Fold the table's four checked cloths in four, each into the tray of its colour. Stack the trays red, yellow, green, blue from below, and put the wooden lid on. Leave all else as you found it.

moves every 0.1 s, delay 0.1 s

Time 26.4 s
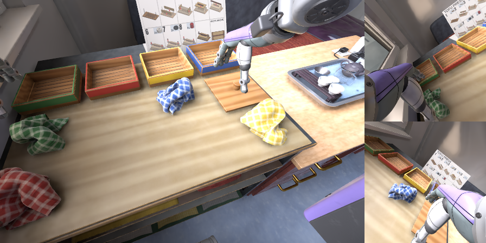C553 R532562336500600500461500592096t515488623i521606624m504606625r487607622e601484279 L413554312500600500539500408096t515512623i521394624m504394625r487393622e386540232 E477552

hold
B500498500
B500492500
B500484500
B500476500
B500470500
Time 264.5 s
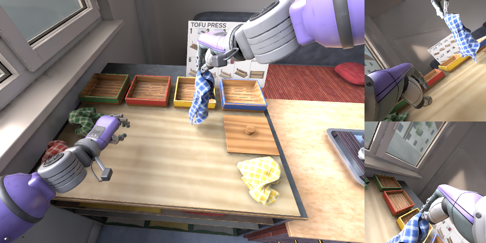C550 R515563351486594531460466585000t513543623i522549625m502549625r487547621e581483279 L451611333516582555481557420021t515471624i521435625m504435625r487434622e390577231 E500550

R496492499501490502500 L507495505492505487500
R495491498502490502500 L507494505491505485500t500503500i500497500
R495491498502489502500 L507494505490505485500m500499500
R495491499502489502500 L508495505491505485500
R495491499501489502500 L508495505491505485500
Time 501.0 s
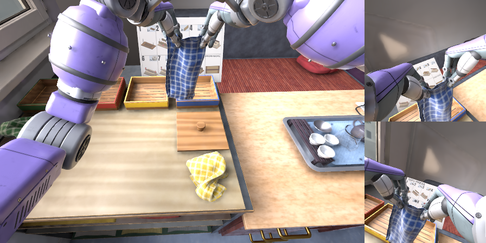C550 R516550367462590522495474596000t514542626i522554627m503551627r487547622e594534287 L498550368540590519488526404000t516458625i523447627m509447626r487453621e441565293 E500550

Re499512504 Le502508509
R500499500e499511504 Le503507509
Re499510504 Le503507509
Re499510504 Le502507509
Re498511505 Le502508509
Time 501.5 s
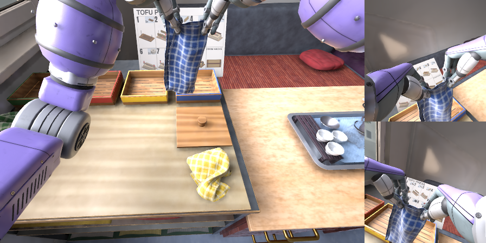C550 R516540365462590522495474596000t514542626i522554627m503551627r487547622e593529287 L498540366540590519488526404000t516458625i523447627m509447626r487453621e442559295 E500550

R500500500e498510504 Le502507508
Re498509503 L500500500e502505506
Re499507503 Le502504505
R500501500 L500501500
Re500504501 Le501503502
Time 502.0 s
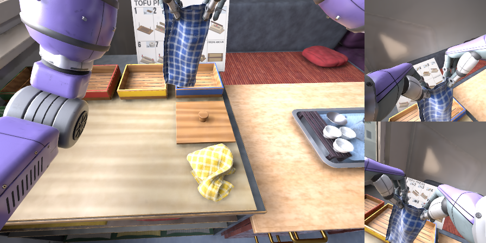C550 R516531363462590522495474596000t514542626i522554627m503551627r487547622e592526287 L498532364540590519488526404000t516458625i523447627m509447626r487453621e443553297 E500550

hold
hold
hold
hold
hold
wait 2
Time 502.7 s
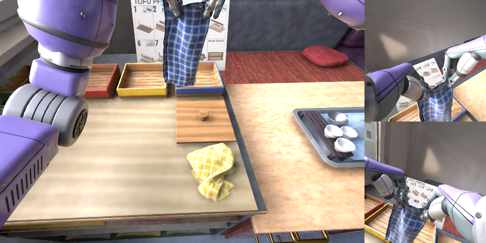C550 R516531363462590522495474596000t514542626i522554627m503551627r487547622e592526288 L498531364540590519488526404000t516458625i523447627m509447626r487453621e443553298 E500550

R504501503501499500500 L503501503
R509501507 L508501506501500501500e499495502
R514502511502498499500 L514501509503499501500e497491503
R518502514503497499500 L516501512504499501500e497489503
R519502515503496499500 L518502513503499501500i495529485e500488503
R520502516503496499500 L519503514503499501500e501488503
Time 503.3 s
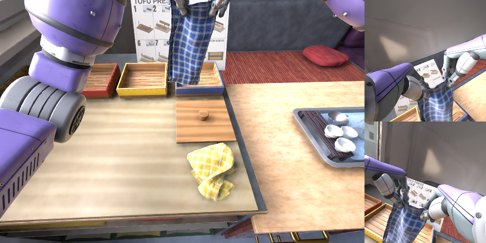C550 R521531367462589524492471595000t514542626i522554627m503551627r487547622e594527286 L503531367538590522488528405000t516458625i523447627m509447626r487453621e443550299 E500550

R520502516503497499500 L518503514503499501500e503488503
R519502515503497499500 L517502513504499501500e507491503
R516502512503497499500 L514501510503499501500
R512502509502498499500 L510501507502499501500
L505501504
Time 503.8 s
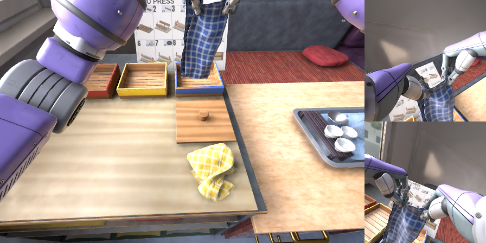C550 R531532374462589526485467593000t514542626i522554627m503551627r487547622e595528285 L512532374536589527489533406000t516458625i523447627m509447626r487453621e446545300 E500550

R502500502
hold
hold
hold
hold
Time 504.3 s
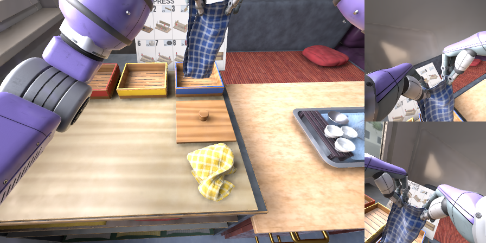C550 R532533376462589526485466593000t514542626i522554627m503551627r487547622e595529285 L514533375536589528489534407000t516458625i523447627m509447626r487453621e447544300 E500550

hold
R500503501 L499503502
R499507503 L499507504
R498512505 L499512506
R498516505 L499516506500500499500
R499518503 L500517504
R500518501 L500517501501500500500
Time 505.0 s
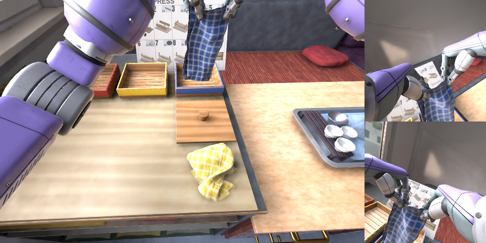C550 R532537377462589526485466593000t514542626i522554627m503551627r487547622e595531286 L513537377536589528490534406000t516458625i523447627m509447626r487453621e447547300 E500550

R500518499 L500517498
R500517497501499499500 L500517498
R500518499 L500519500501500500500
R500517502502500500500 L500518503502500500500
R500516506503500501500e501506499 L500516506503500499500
